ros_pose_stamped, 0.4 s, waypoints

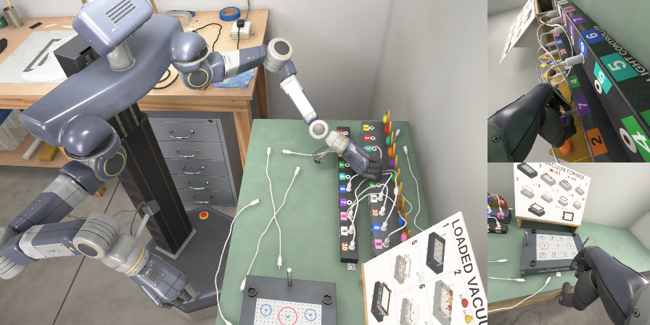R 439 -352 258, 5 26 -97, 98 -18 0, 17, tips 17 25 106, 17 69 108, 6 44 74, -10 40 66, -21 40 60. L 695 314 79, 76 49 -42, -56 82 -7, 0, tips 17 -35 107, 19 -56 108, 7 -44 65, -10 -42 58, -22 -41 52. Base. Camera 792 -530 1032, -41 53 -74, 85 51 -11
right_pose: {position: {x: 0.4392, y: -0.3523, z: 0.2582}, orientation: {x: -0.760, y: -0.637, z: -0.101, w: 0.084}}
right_gripper: {position: 0.0167}
right_thumb: {thumb_x: 0.0168, thumb_y: 0.0247, thumb_z: 0.1063}
right_index: {index_x: 0.0170, index_y: 0.0692, index_z: 0.1076}
right_middle: {middle_x: 0.0061, middle_y: 0.0436, middle_z: 0.0740}
right_ring: {ring_x: -0.0099, ring_y: 0.0401, ring_z: 0.0662}
right_little: {little_x: -0.0211, little_y: 0.0395, little_z: 0.0596}
left_pose: {position: {x: 0.6954, y: 0.3139, z: 0.0787}, orientation: {x: -0.268, y: 0.800, z: 0.131, w: 0.521}}
left_gripper: {position: 0.0004}
left_thumb: {thumb_x: 0.0174, thumb_y: -0.0348, thumb_z: 0.1069}
left_index: {index_x: 0.0185, index_y: -0.0562, index_z: 0.1078}
left_middle: {middle_x: 0.0066, middle_y: -0.0441, middle_z: 0.0653}
left_ring: {ring_x: -0.0101, ring_y: -0.0416, ring_z: 0.0581}
left_little: {little_x: -0.0220, little_y: -0.0410, little_z: 0.0525}
base: {forward: 0.0000, left: 0.0000, turn_left: 0.000}

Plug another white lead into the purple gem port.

right_pose: {position: {x: 0.4370, y: -0.3340, z: 0.2537}, orientation: {x: -0.760, y: -0.637, z: -0.101, w: 0.084}}
right_gripper: {position: 0.0169}
right_thumb: {thumb_x: 0.0165, thumb_y: 0.0242, thumb_z: 0.1061}
right_index: {index_x: 0.0169, index_y: 0.0690, index_z: 0.1076}
right_middle: {middle_x: 0.0061, middle_y: 0.0436, middle_z: 0.0741}
right_little: {little_x: -0.0208, little_y: 0.0396, little_z: 0.0597}
left_pose: {position: {x: 0.6875, y: 0.3094, z: 0.0842}, orientation: {x: -0.267, y: 0.800, z: 0.131, w: 0.521}}
left_gripper: {position: 0.0185}
left_thumb: {thumb_x: 0.0172, thumb_y: -0.0244, thumb_z: 0.1059}
left_index: {index_x: 0.0176, index_y: -0.0702, index_z: 0.1072}
left_middle: {middle_x: 0.0066, middle_y: -0.0441, middle_z: 0.0744}
left_ring: {ring_x: -0.0101, ring_y: -0.0395, ring_z: 0.0657}
left_little: {little_x: -0.0215, little_y: -0.0402, little_z: 0.0569}
base: {forward: 0.0000, left: 0.0000, turn_left: -0.001}
